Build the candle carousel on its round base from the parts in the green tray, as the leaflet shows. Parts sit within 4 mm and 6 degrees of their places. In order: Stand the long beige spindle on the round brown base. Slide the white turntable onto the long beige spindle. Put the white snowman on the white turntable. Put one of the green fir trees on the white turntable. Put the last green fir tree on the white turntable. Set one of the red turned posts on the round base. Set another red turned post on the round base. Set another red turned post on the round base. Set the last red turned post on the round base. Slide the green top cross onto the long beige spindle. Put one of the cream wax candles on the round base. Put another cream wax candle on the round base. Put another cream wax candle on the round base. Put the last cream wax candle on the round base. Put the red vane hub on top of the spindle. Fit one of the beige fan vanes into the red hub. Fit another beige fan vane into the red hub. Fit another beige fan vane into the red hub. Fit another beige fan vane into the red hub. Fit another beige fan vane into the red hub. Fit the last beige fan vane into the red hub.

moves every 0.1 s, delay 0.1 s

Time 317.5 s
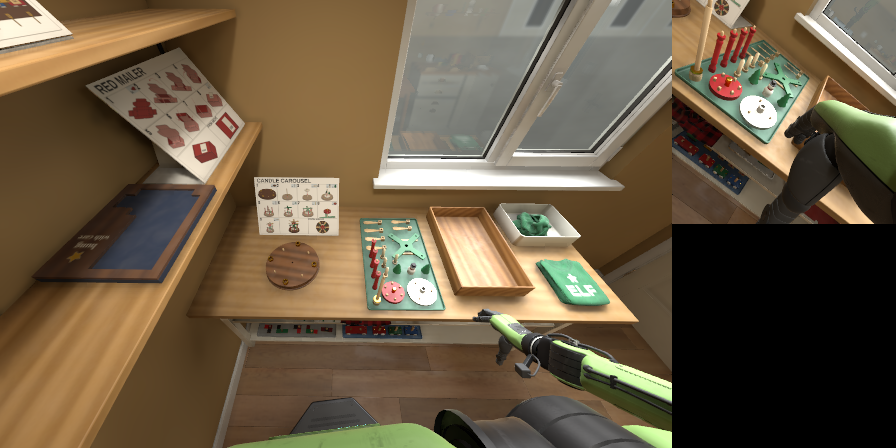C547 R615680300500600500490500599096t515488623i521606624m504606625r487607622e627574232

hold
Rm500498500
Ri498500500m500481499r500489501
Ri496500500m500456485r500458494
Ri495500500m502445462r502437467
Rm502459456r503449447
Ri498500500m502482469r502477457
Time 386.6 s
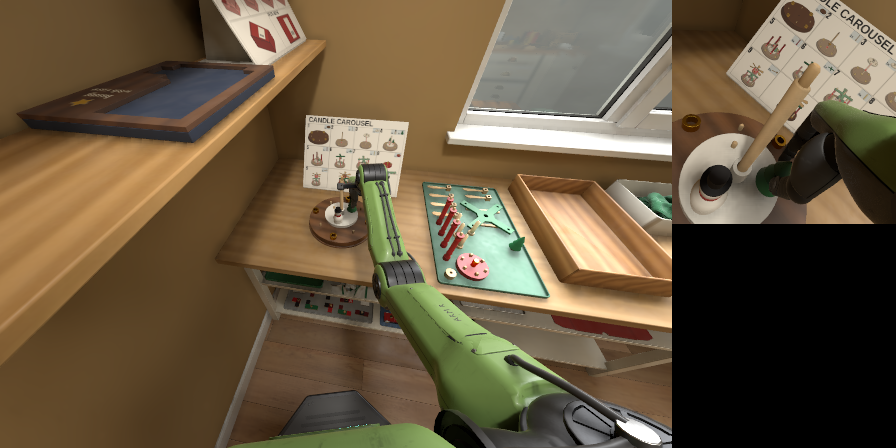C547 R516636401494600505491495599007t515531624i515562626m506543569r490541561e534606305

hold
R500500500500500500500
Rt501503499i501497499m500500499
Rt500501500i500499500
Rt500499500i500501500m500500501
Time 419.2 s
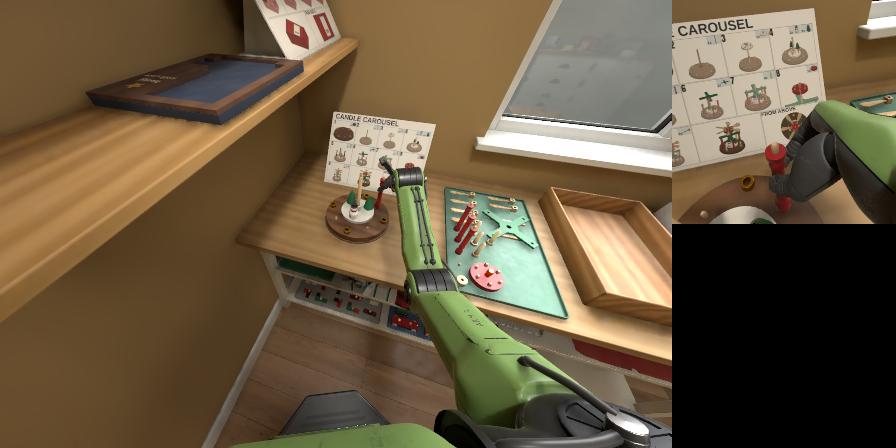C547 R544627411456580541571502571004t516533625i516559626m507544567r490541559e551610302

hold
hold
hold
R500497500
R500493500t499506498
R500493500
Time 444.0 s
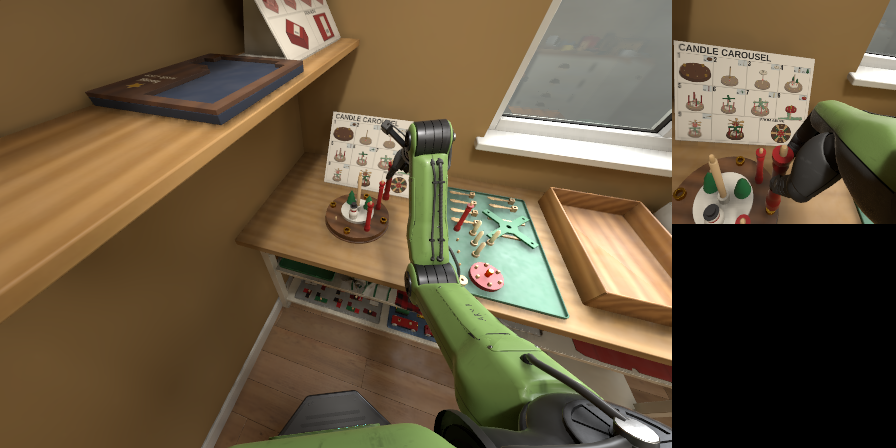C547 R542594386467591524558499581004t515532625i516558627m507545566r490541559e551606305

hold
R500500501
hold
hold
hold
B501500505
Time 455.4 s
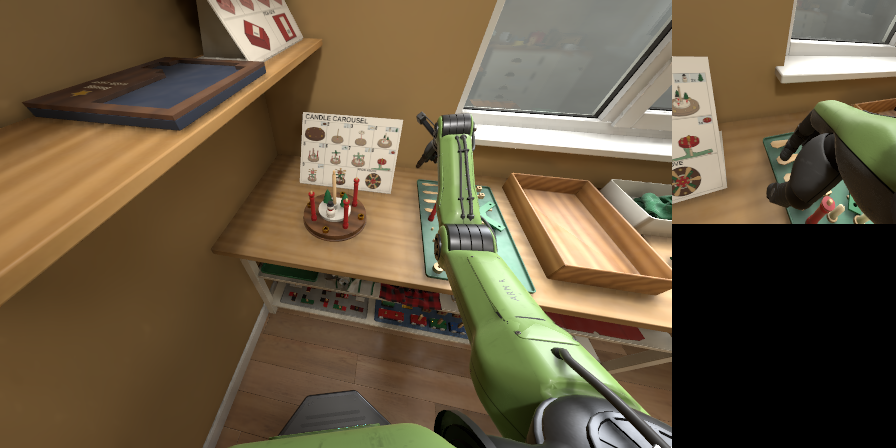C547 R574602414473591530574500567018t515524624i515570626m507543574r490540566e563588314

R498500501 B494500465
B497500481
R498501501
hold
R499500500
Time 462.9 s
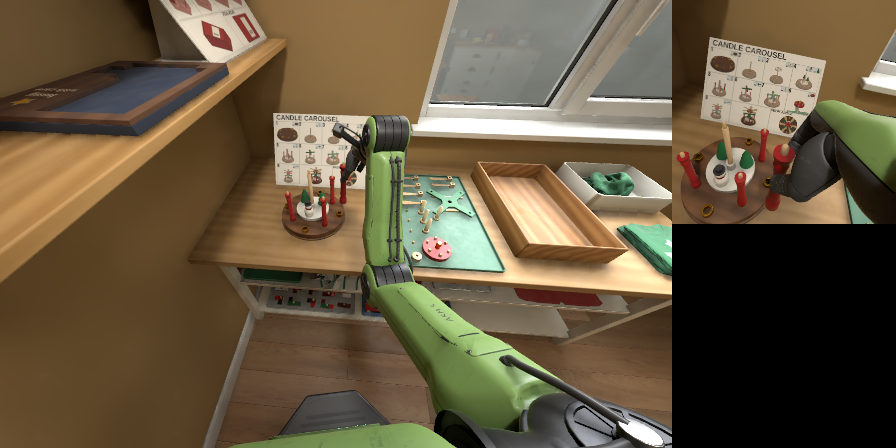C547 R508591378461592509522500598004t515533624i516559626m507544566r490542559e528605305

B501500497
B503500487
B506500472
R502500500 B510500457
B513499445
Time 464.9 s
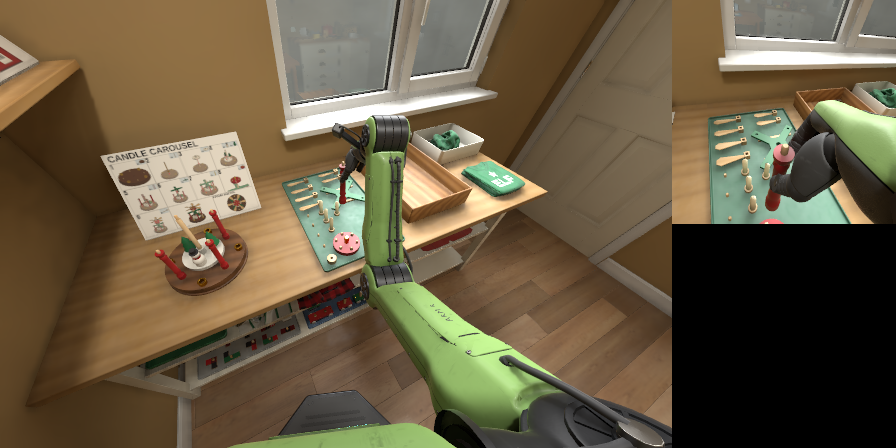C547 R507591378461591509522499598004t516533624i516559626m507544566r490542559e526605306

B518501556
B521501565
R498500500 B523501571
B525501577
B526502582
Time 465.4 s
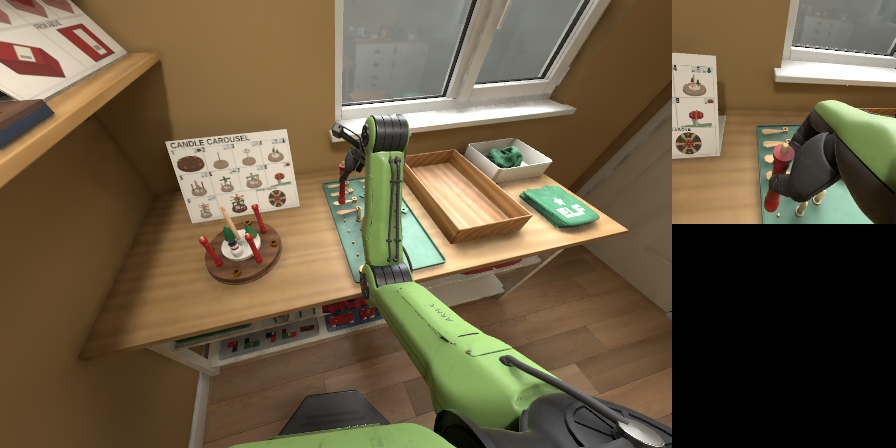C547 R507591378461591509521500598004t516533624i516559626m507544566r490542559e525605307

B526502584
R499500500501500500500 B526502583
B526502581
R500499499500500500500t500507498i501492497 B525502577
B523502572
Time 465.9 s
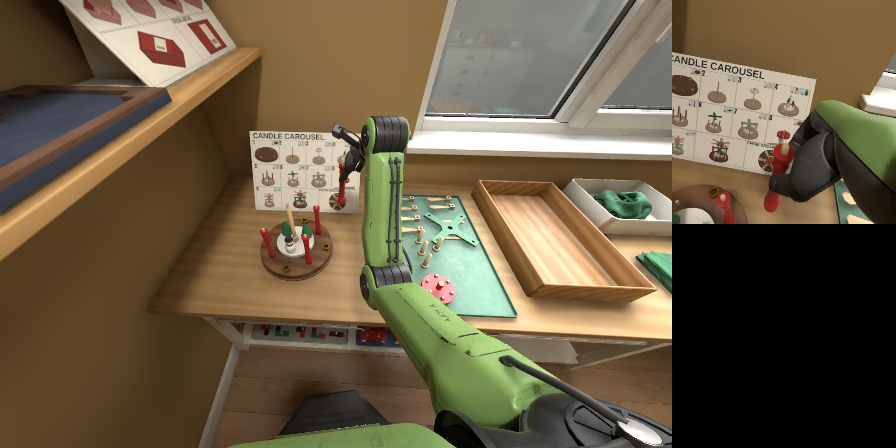C547 R507591378460591510521499598004t516533624i516559626m507544566r490542559e525605306

B520502564
B518501555
B515501543
R501500499 B511501533
B507501523
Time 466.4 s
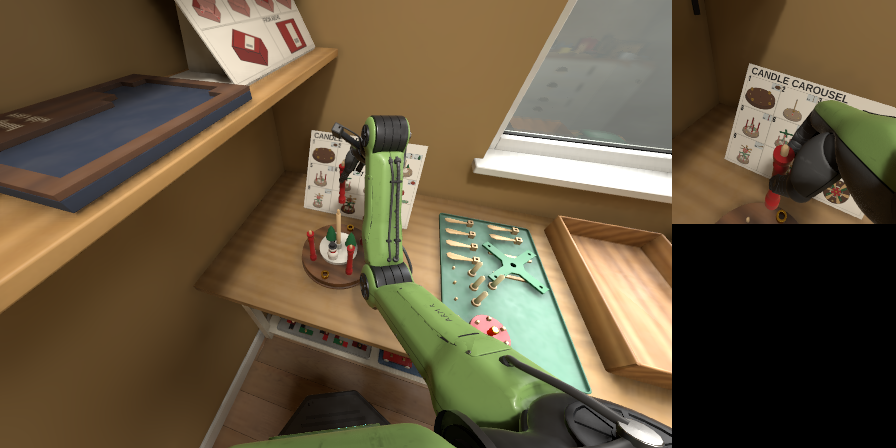C547 R507591378461591509521499598004t516532624i516559626m507544566r490542559e527605305

R501499499 B503501510
hold
hold
hold
hold
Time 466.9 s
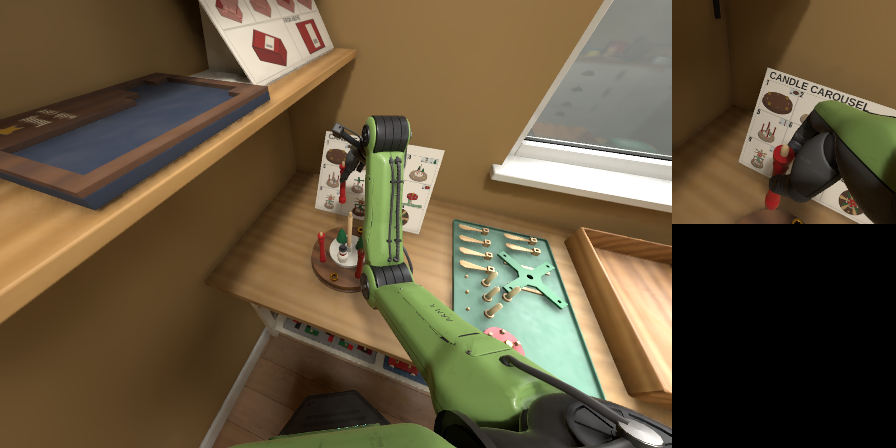C547 R507591378461591509522499598004t516532624i516559626m507544566r490542559e528605305

R500500500
hold
hold
hold
R500500500500500500500
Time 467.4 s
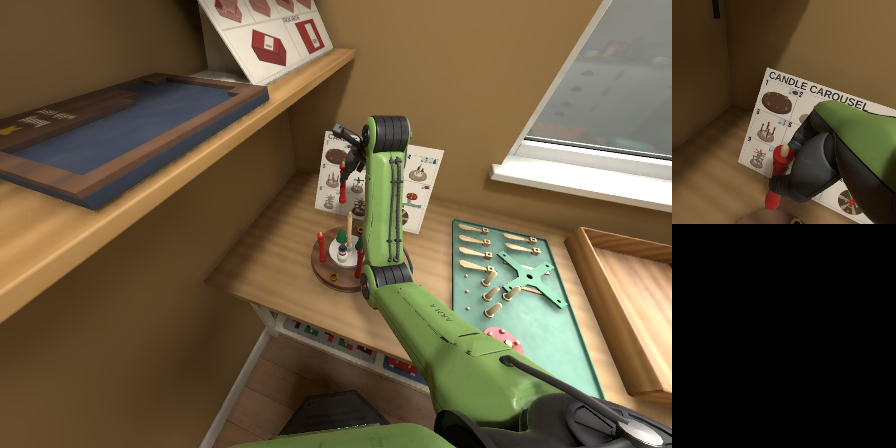C547 R508591378461592509522499598004t516532624i516559626m507544566r490542559e528605304

hold
R500505500 B500500500
R499517500
R498532501500499500500
R497544501501499500500
R496551501501499500500
R497553501
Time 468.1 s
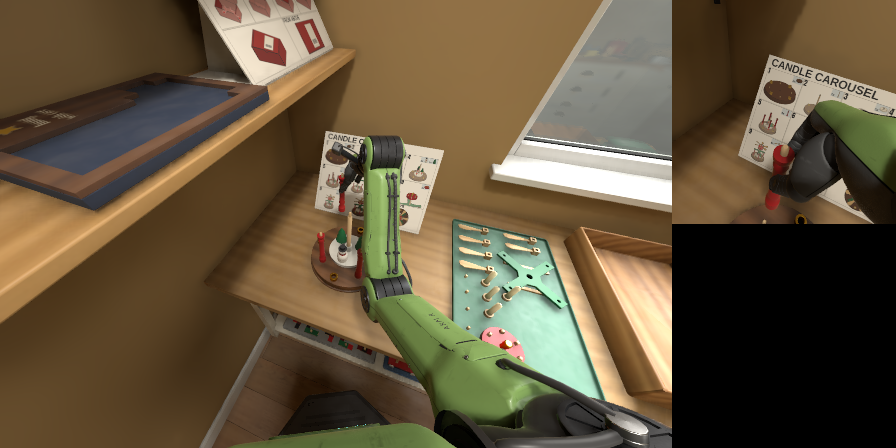C547 R507605378461591510521499598004t516532624i516559626m507544566r490542559e528615296

R498548500
R499539500501500500500
R500527500
R501513500
R501503500
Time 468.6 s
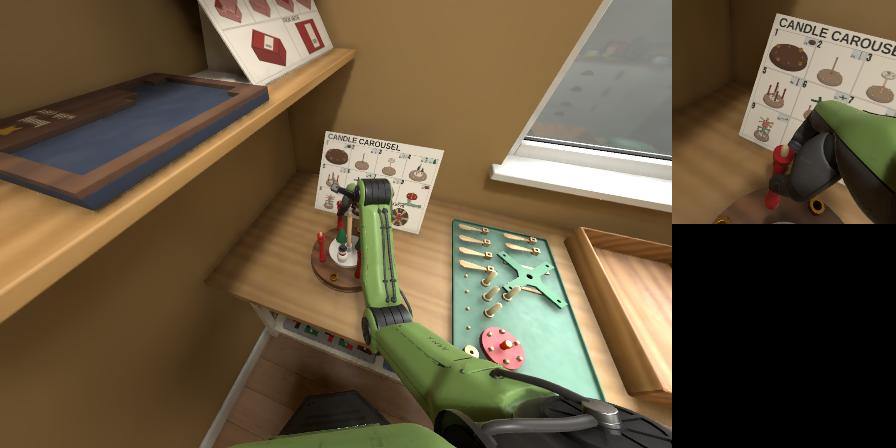C547 R506626378461592510520498598004t516532624i516559626m507544566r490542559e529622287

R500499500500500500500
hold
hold
R500500500
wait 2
R500502501
R500505501
R500506500499501500500
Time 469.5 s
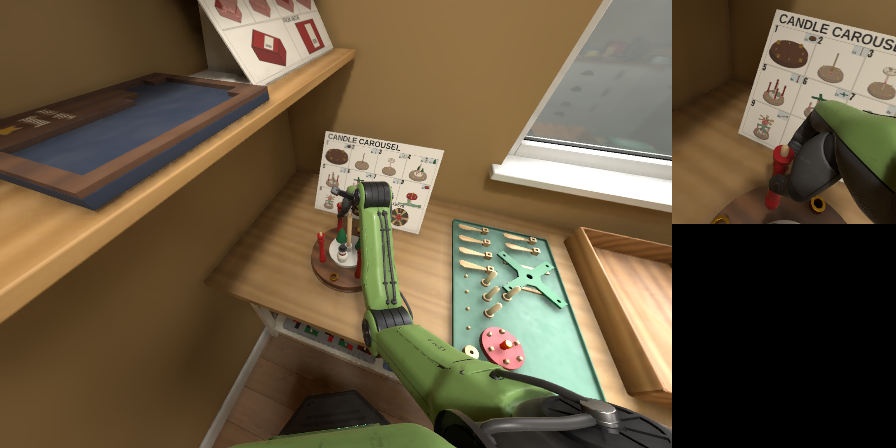C547 R506626379461592510520498598004t516532624i516559626m507544566r490542559e529622287

hold
R500501500500500500500
hold
hold
R500504499
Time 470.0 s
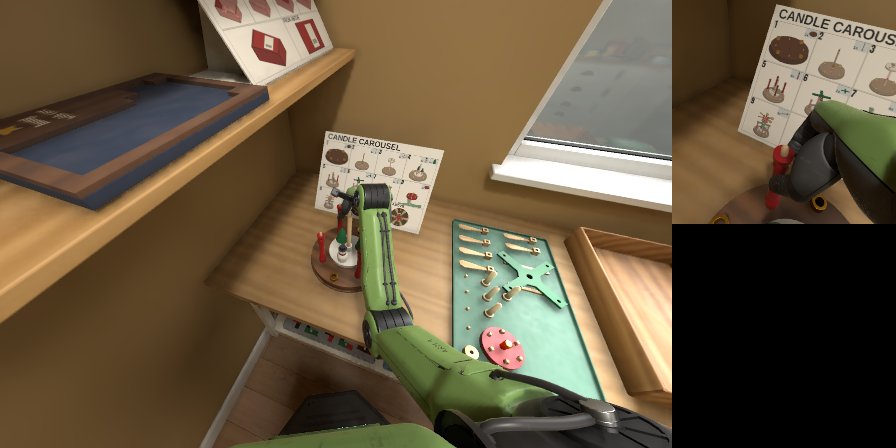C547 R506628379461592510521498598004t516532624i516559626m507544566r490542559e529622287

R500508499
hold
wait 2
R500500500
Rt500505499i501495499
Rt500502500i500498500
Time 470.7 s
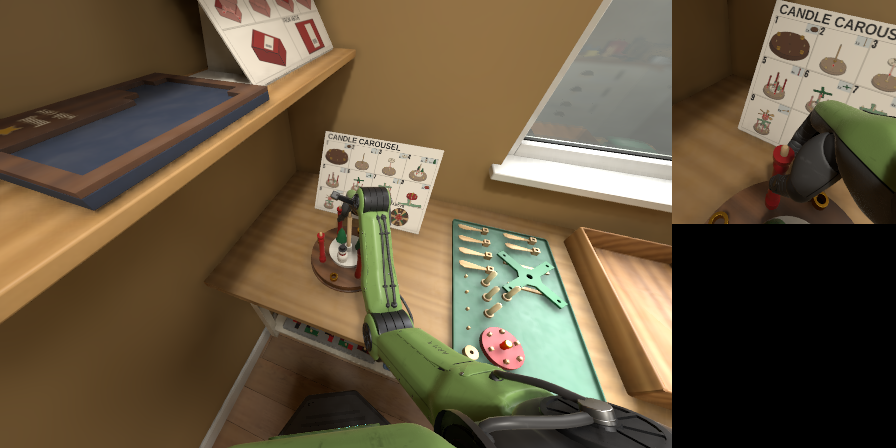C547 R506630378461592510521498598004t515532625i516559626m507544566r490542559e529623286

Rt500499500i500501500
Rt500498500i500502500
Rt500497499i499503499
Rt500496500i499504500
Rt500493500i499509500m500500502r500499503
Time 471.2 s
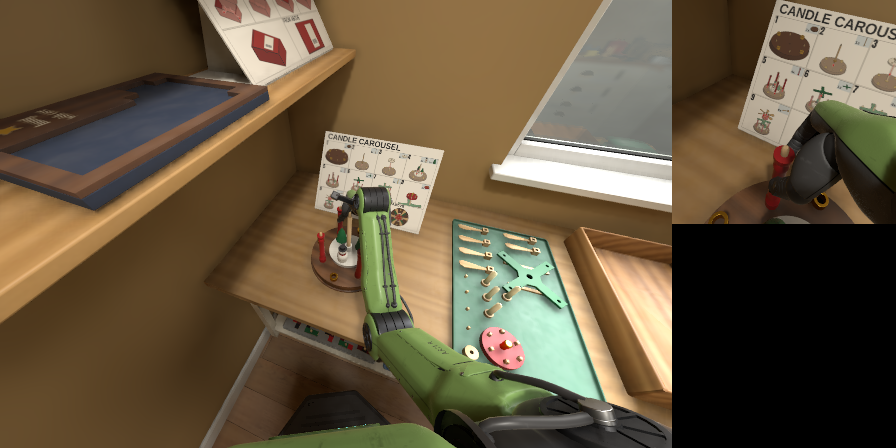C547 R506630378461592510521498598009t515529624i515562626m507544566r490542559e529623286

Rm500501504r500499505
Rr500499505
Rt500499500m499501503r500500504
Rm499500502
Rm499500502
R500498500m500500502
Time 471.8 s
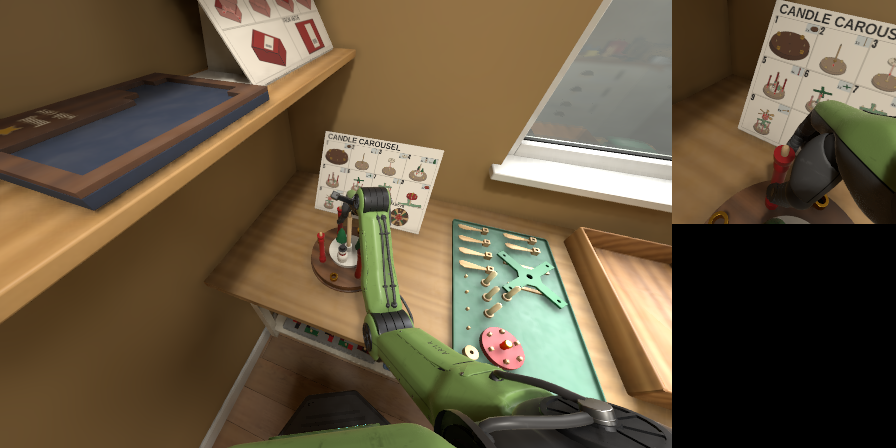C547 R506630378461592510521498598019t515524625i515570626m506544571r490541565e529623286

R500492500m500500502
R501483500
R502471500
R505461499500501500500m500499501
R514455497500504501500
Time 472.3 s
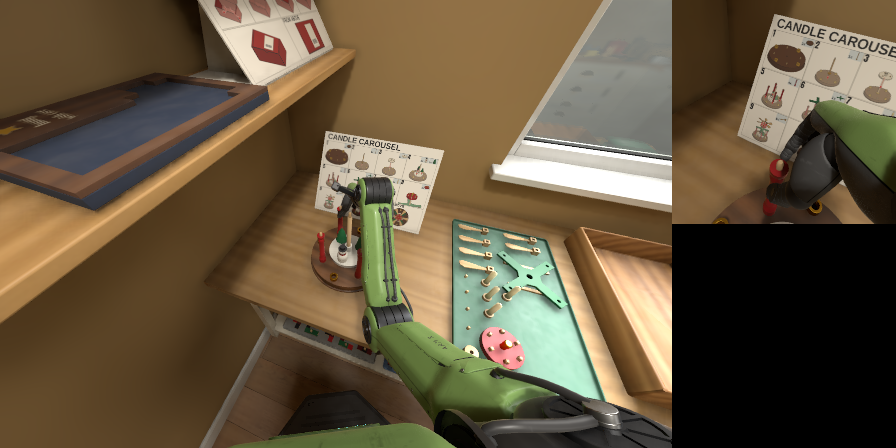C547 R507618378461591511521498598019t515524625i515570626m506544573r490541566e529619291

R526457495500508501500
R540470492500513501500
R549487490500516501500
R553503489500518500500
R554511490500519500500
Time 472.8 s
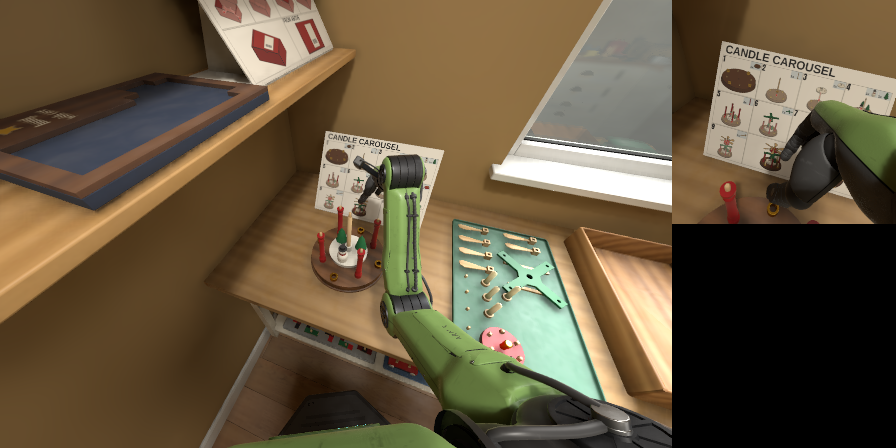C547 R528606375463591520544498590018t515524625i515570626m506543574r490541566e543618294

R553516490500519500500
R553517489501519500500
R553517489501520500500
R553516489500520501500
R552516490500520500500
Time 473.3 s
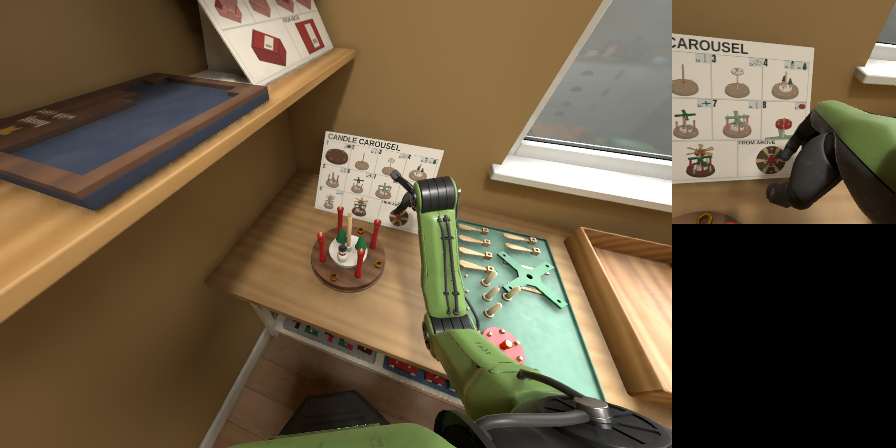C547 R556615370472590533573498569018t515524625i515570626m506543574r490541566e564623284

R552516490500520500500
R552516490500520500500
R551516490500520500500
R551515490500519500500
R550515490500519500500
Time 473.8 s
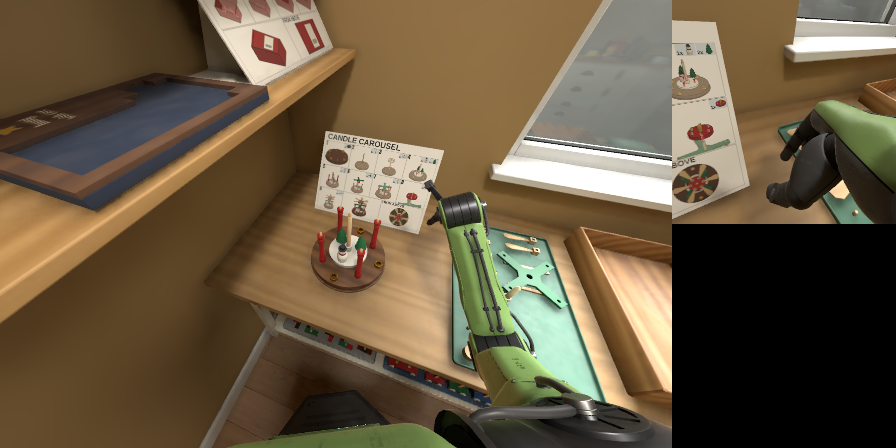C547 R583624365484590541592499539018t515524625i515570626m506543574r490541566e583620274

R550515490500520500500
R550515490500520500500
R550515490500520500500
R549515490500520500500
R550515490500520500500
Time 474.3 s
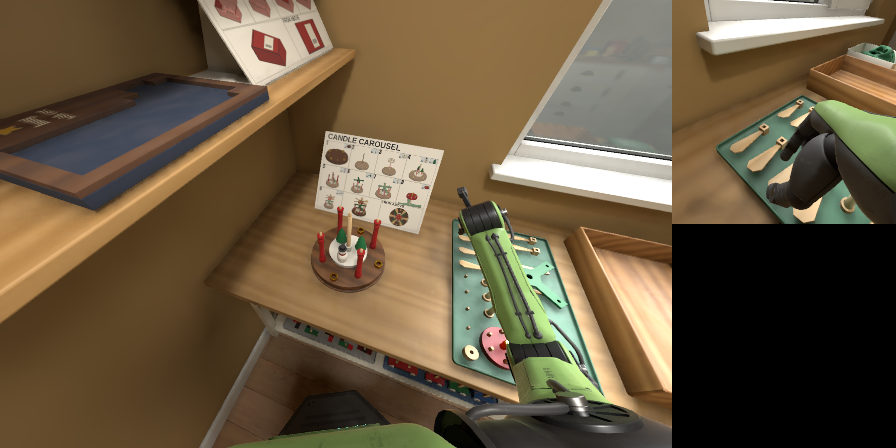C547 R609632361499590544600500504018t515524625i515570626m506543574r490541566e595615269

R551515490500520500500t500497500i500502500
R550515490500519500500t500489500i500511500
R549514490500518500500t500481500i500519500
R542511492500514500500t500482500i500518500
R531508493500510500500i500511499
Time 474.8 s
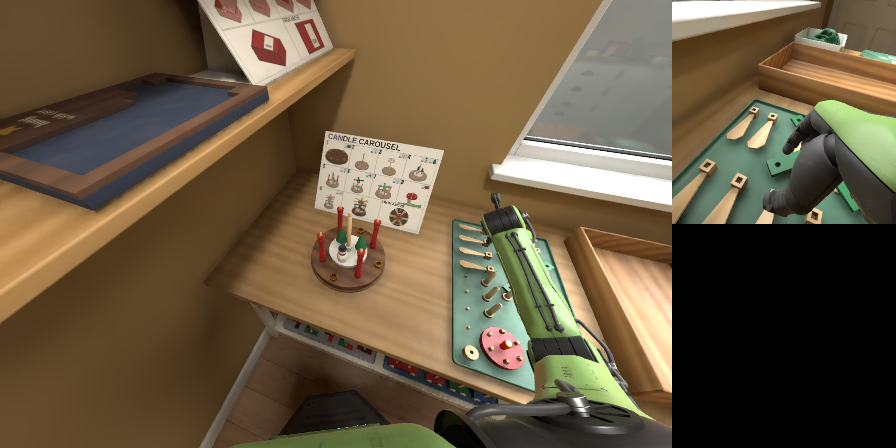C547 R635640357512590542596500472043t515507625i515588626m506543574r490541566e600610270

R517504495500506500500
R506501497
hold
hold
B500500499
B497500489
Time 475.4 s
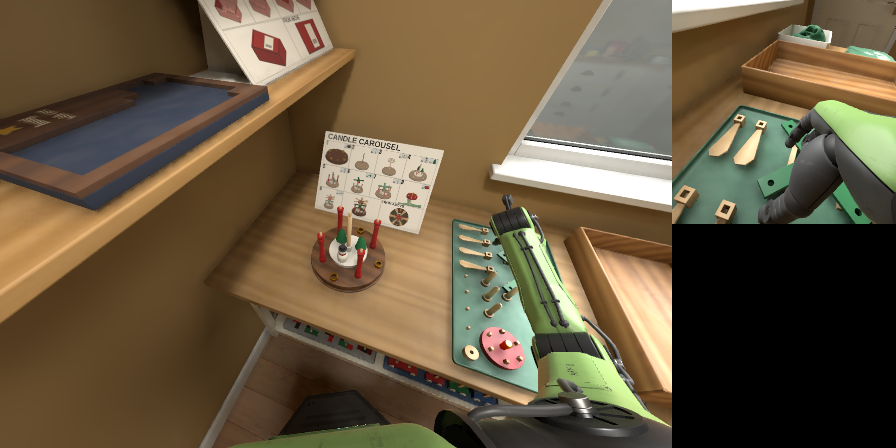C547 R639641355515590542594500466050t515502625i515592625m506543574r490541566e601609270

B492500474
R501499498 B488500464
B489500467
B494500481
R498501503
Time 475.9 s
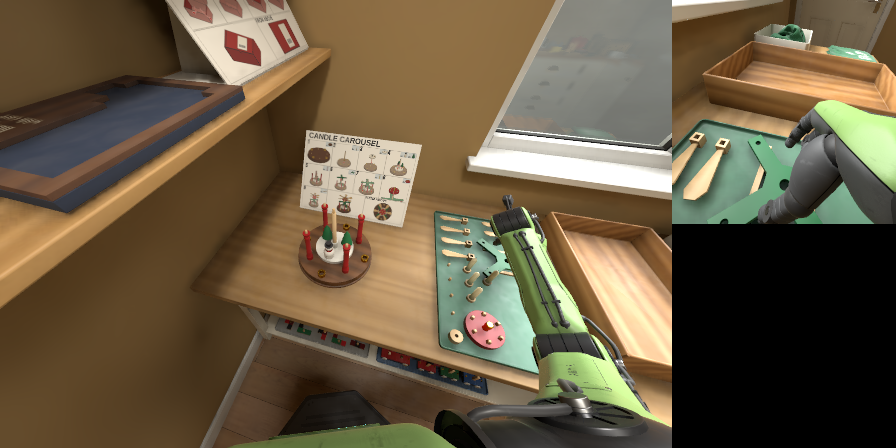C547 R640641356515590542594500466050t515502625i515592625m506543574r490541566e601609271

hold
hold
hold
hold
hold
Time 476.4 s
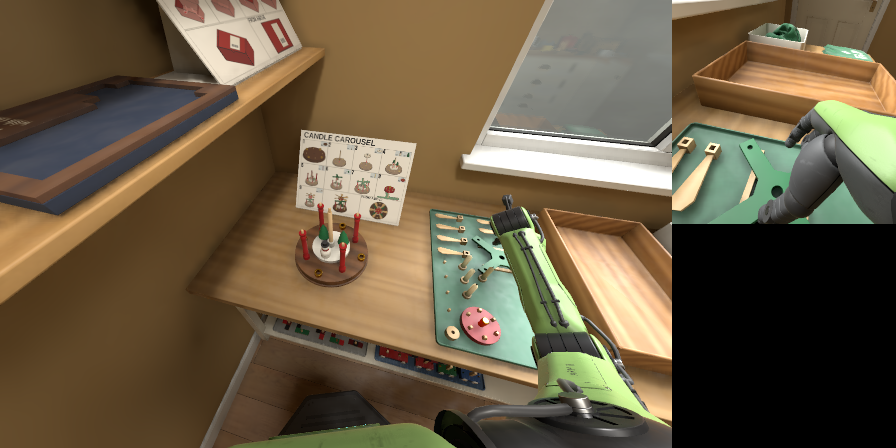C547 R639641356514590542594500467050t515502625i515592625m506543574r490541566e601609271

hold
R500510500500496499500
R501519499500493499500
R501525499500492499500
R500525500500493500500
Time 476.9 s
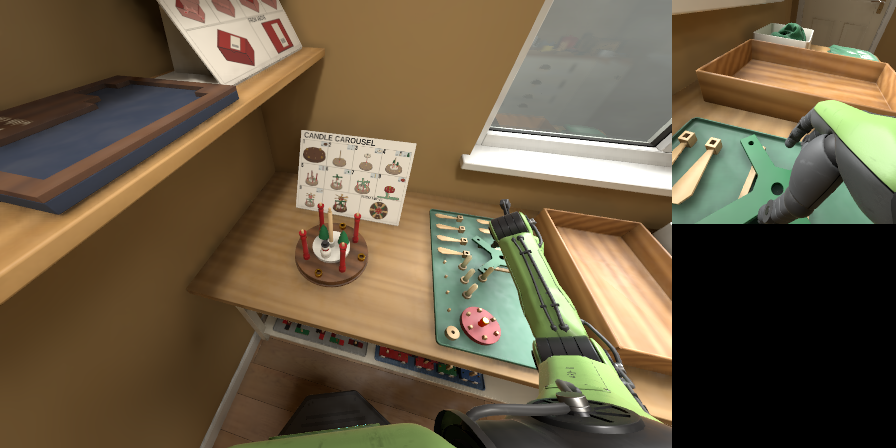C547 R640646356513590542596499472050t515502625i515592625m506543574r490541566e601610268

R500525501500495501500
R500521500500497501500
R500512500
R500504500
hold
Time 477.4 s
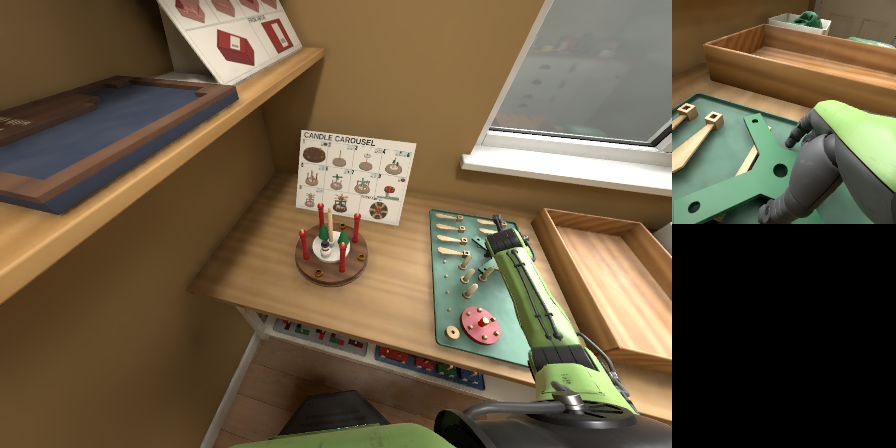C547 R640656355509590543598500479050t515502625i515592625m506543574r490541566e600612266

R499500500500500500500t500503500i500495500
Rt500504500i500494500
Ri500494500
Rt500504500i500494500
Rt500504500i500494500
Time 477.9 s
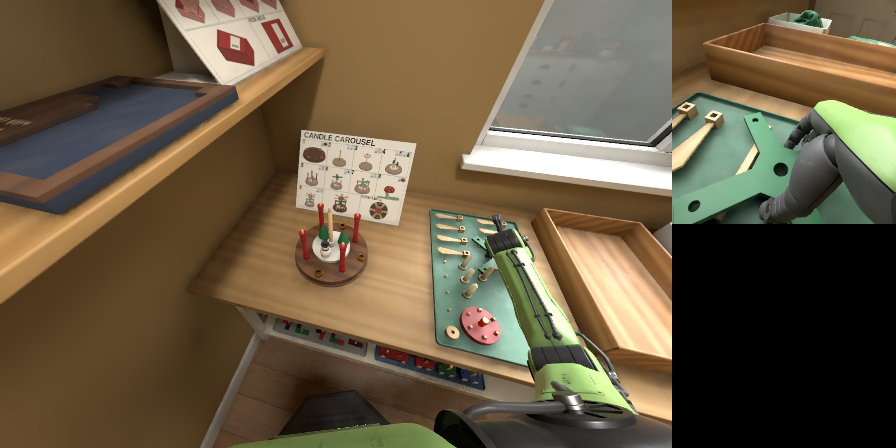C547 R640656355509590543598500479043t515506625i515585625m506543574r490541566e600612266

Ri500494500
Rt500503500i501500500
Ri501496500
Rt500506500i501492500m500500497r500500497
hold
Rt501507500m500500497r500500497
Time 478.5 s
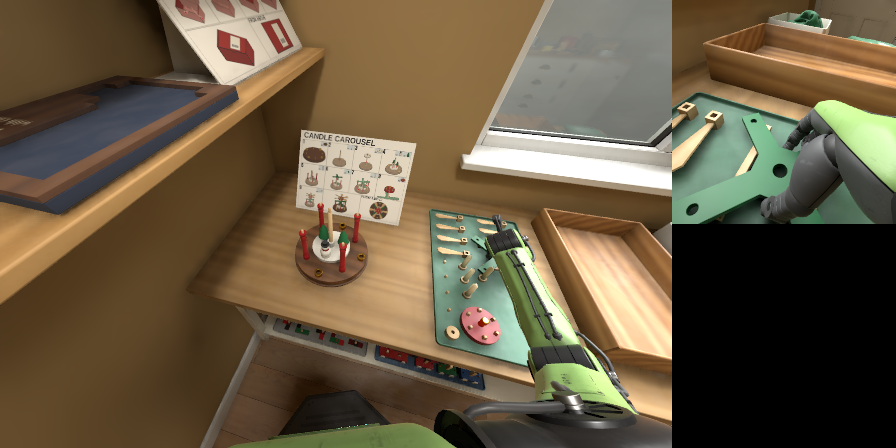C547 R640656355509590543598500479039t515508625i515581625m506543572r490541563e599612266

Rm500500497r500500497
Rm500500497
Rm500500497r500500497
hold
R500498500m500500497r500501498
R500492500500502500500
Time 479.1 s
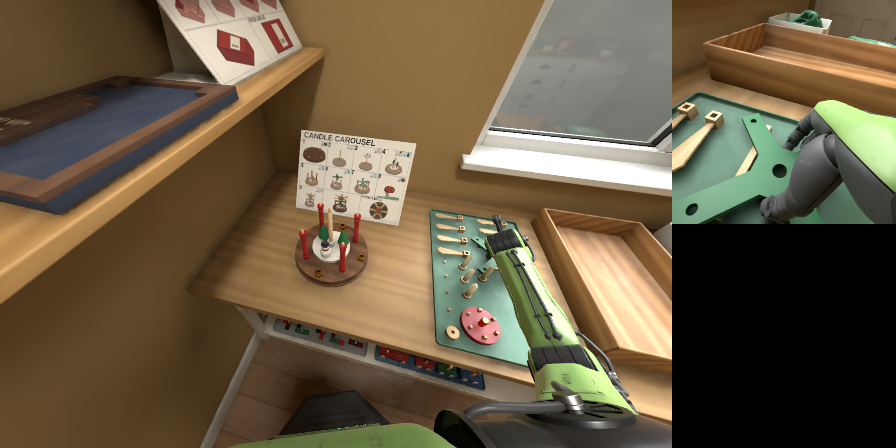C547 R640656355509590543598500479039t515508625i515581626m506543567r490541559e600612266

R499483501500504500500
R495472501500506500500m500501499r500501499
R490462501500507500500
R480457503500503500500
R470459506500497500500
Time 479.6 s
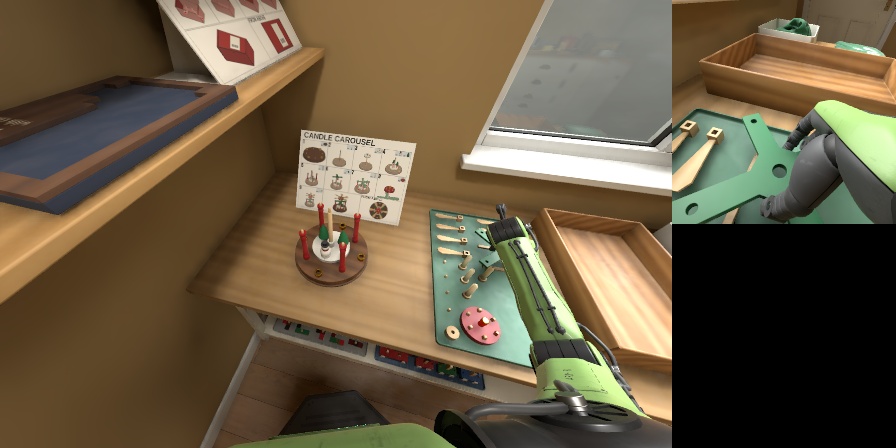C547 R637643356513590542596500471040t515508625i515581626m506544565r490542558e600610270

R461466508500490500500
R455472509500486500500
R452476509499483500500
R452476510499482500500
R452476511500482500500
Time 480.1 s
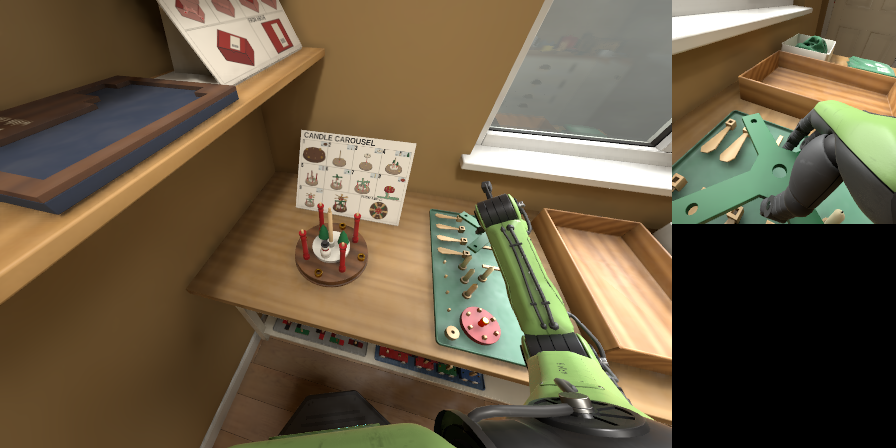C547 R615626360504590544600500492040t515508625i515581626m506544565r490542557e596612273

R451477511500481501500
R451478511500481501500
R451477511500481500500
R451476511500481500500
R451477511500481500500
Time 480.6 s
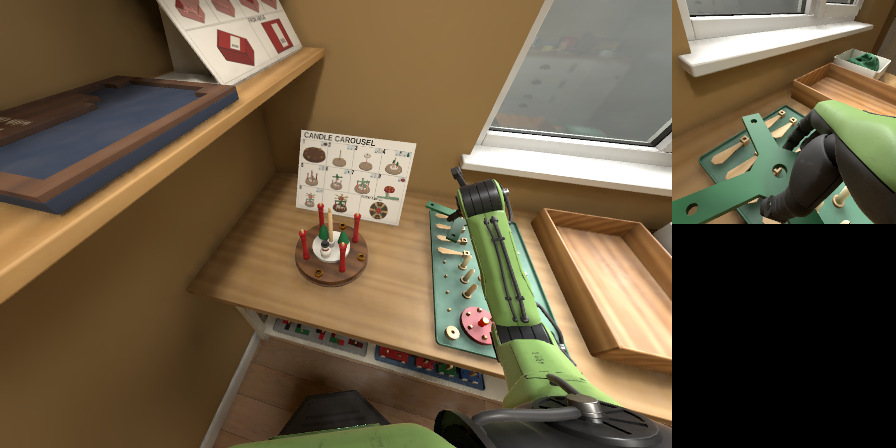C547 R589614365488590542596500526040t515508625i515581626m506544565r490542557e585615281

R450477511500481500500
R451477511500481500500
R451477511500481500500
R453478511500482500500
R460481509500485500500
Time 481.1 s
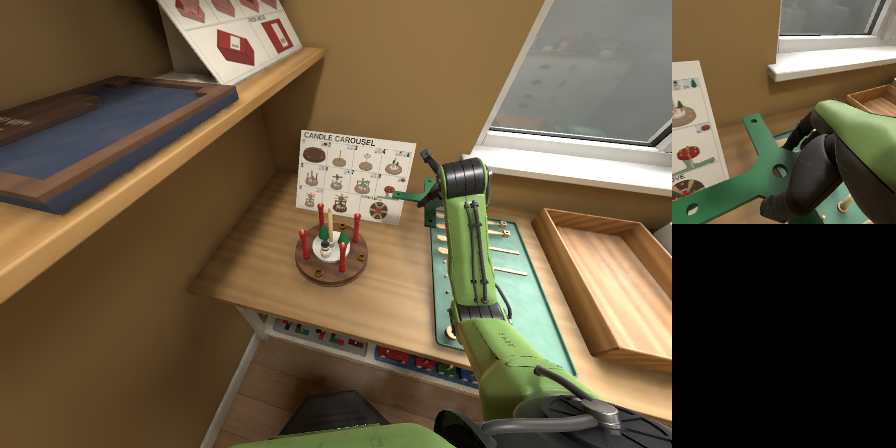C547 R564602370475590536582500558040t515508625i515581626m506544565r490542557e567615293

R470486507500489500500
R483492504500494500500
R493497501
hold
R499500500500500500500
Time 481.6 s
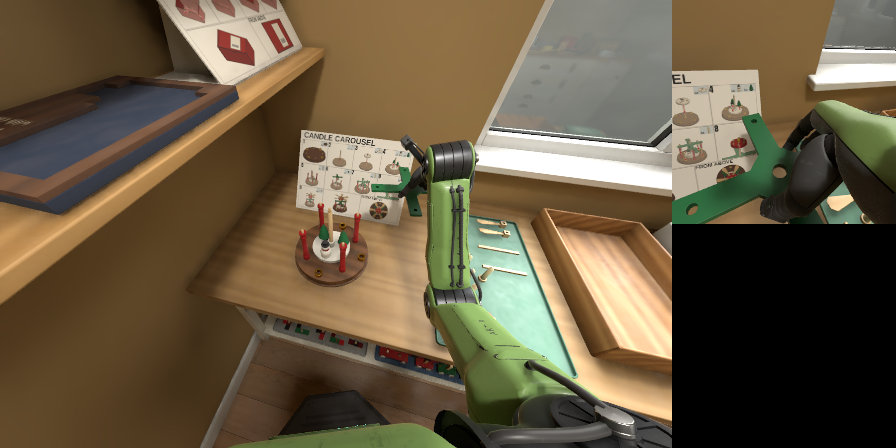C547 R553597372470590532573500569040t515508625i515581626m506544565r490542557e561613297

B499500501
B493500510
B482500526
B470499545
R499497496501500500500 B461498558
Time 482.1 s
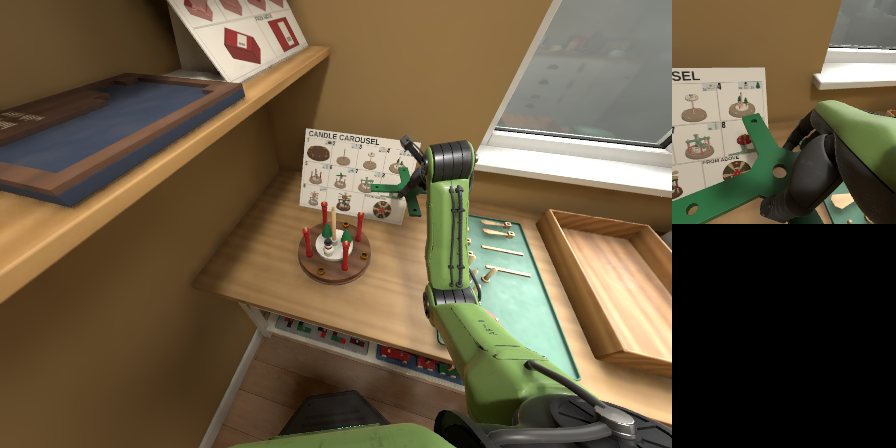C548 R553597372470590531573501569040t515508625i515581626m506544565r490542557e559613295

R498498497 B456497564
B457498562
B462498554
B471499541
R501501502 B483500524
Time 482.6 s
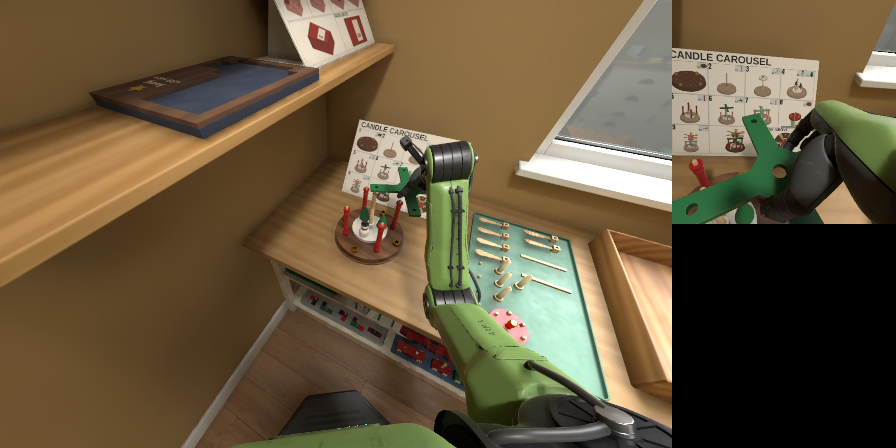C547 R553597372469590532573500569040t515508625i515581626m506544565r490542557e560614297

R501501502
hold
hold
hold
R500498498
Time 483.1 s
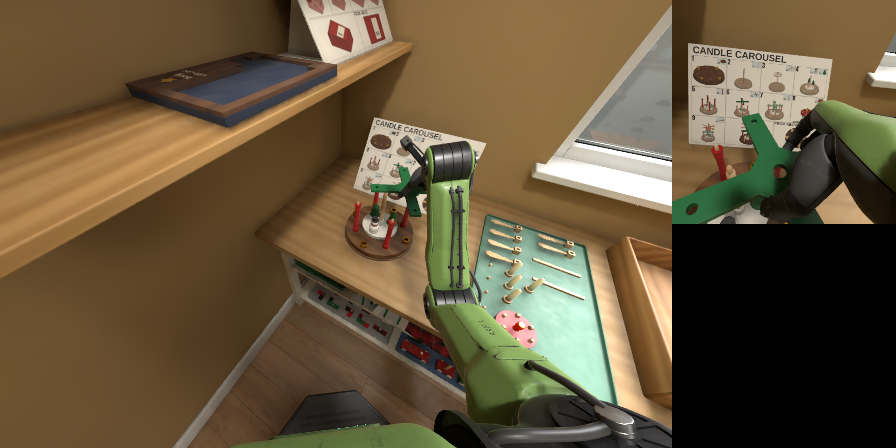C547 R553597372470590532573500569040t515508625i515581626m506544565r490542557e561613296

R500499499
hold
hold
hold
hold
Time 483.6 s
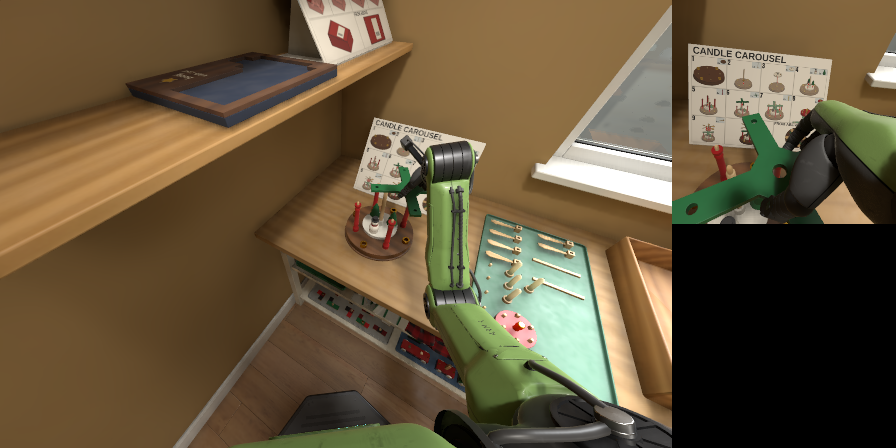C547 R553597372470590532573500569040t515508625i515581626m506544565r490542557e561613297

R492501509500495498500
R484503519500490497500
R476504527500489498500
R474505529500490500500
R480509522500494502500
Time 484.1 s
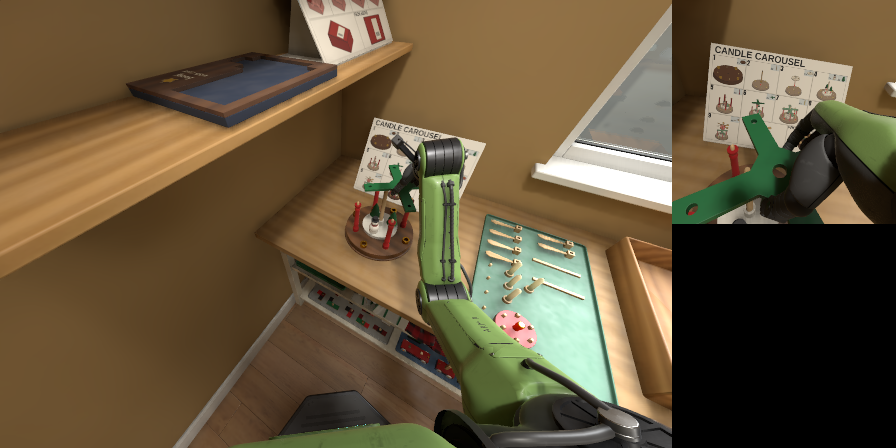C547 R546598380468591527563499578040t515508625i515581626m506544565r490542557e553611301

R489513513t502507500
R496510505
hold
hold
hold
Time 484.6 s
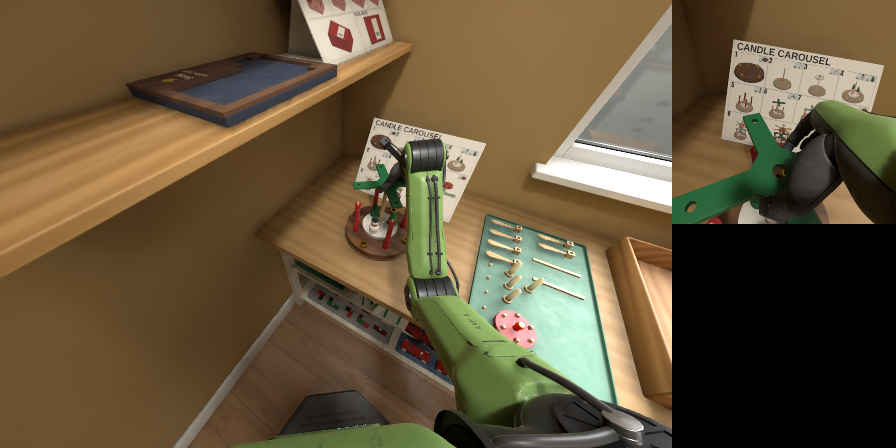C547 R541602385465590526560500580040t517508625i515581626m506544565r490542557e551612300

R499500499501499499500
R500501499
R500504500500499499500t499507500
R500507500
R500509500
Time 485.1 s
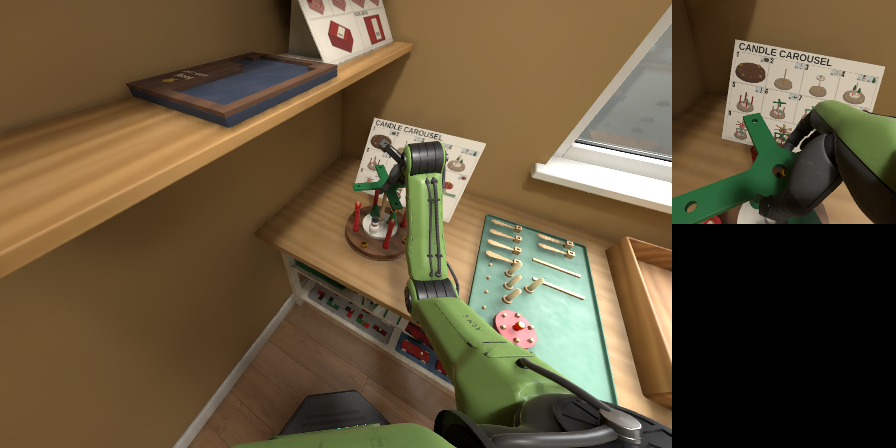C547 R541604385466590526559499581040t516508625i515581626m506544565r490542557e551613299

R500508500
R500508500
R500508500
R499506500
hold
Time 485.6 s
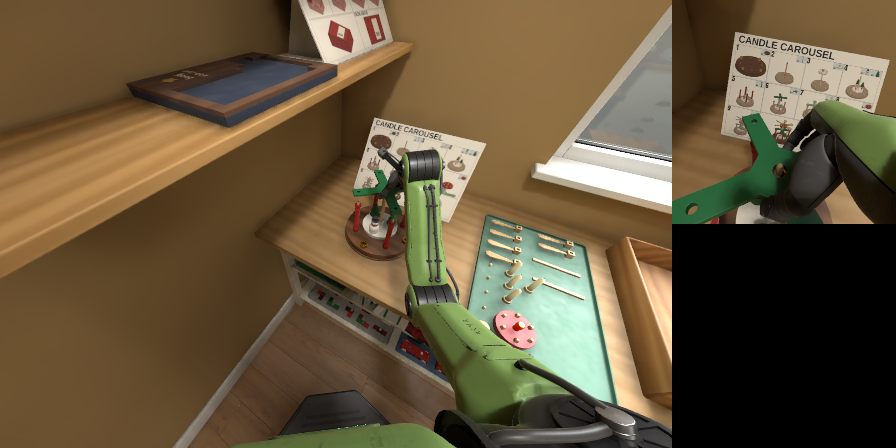C547 R541608385466590526559499581040t516508625i515581626m506544565r490542557e551615297

hold
hold
R501508500
R503516501500501501500
R503520502
R502517502
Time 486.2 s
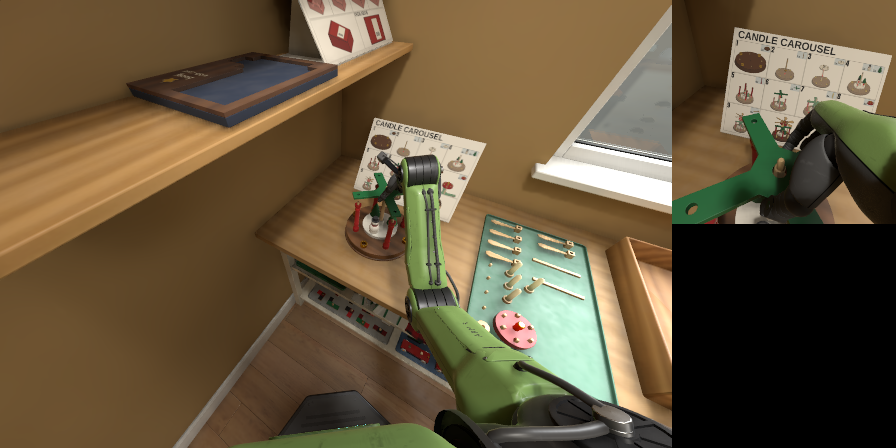C547 R542613386466590526560499580040t516508625i515581626m506544565r490542557e552617295

R501511501500500500500
hold
hold
hold
hold
hold
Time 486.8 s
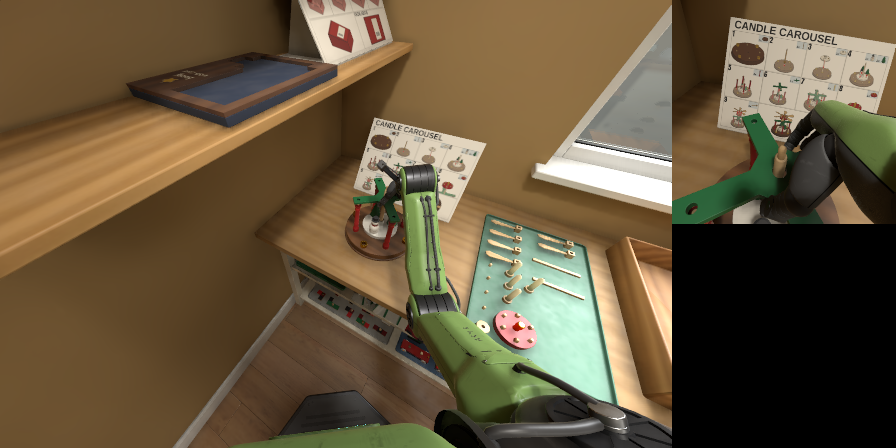C547 R542617386466590526560499580040t516508625i515581626m506544565r490542557e552618294

R500500500501501501500
R500503500
R500506500500500500500
R500505500
hold
hold
